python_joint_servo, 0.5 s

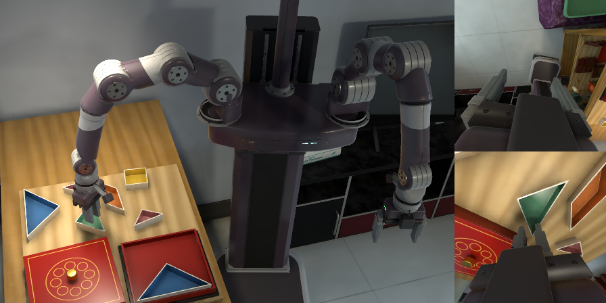R joints 72 58 26 80 2 15 46, 190 -570 86, 1 0 -100, -87 49 -1, 22. L joints 14 28 22 104 0 26 -14, 418 275 261, 0 0 -100, 0 -100 0, 94. Torso joints 875. Base. Camera 1481 -241 1485, -75 4 -66, 2 100 4
right.servo_j([1.249, 1.016, 0.462, 1.395, 0.035, 0.267, 0.805])
right.gripper.move(0.022)
left.servo_j([0.241, 0.490, 0.387, 1.815, 0.003, 0.450, -0.244])
left.gripper.move(0.094)
torso.move(0.875)
base.move(0.000, 0.000, 0.000)

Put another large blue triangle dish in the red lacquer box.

right.servo_j([1.456, 1.281, 0.250, 1.018, 0.002, 0.585, 0.632])
left.servo_j([0.242, 0.491, 0.387, 1.814, 0.002, 0.450, -0.243])
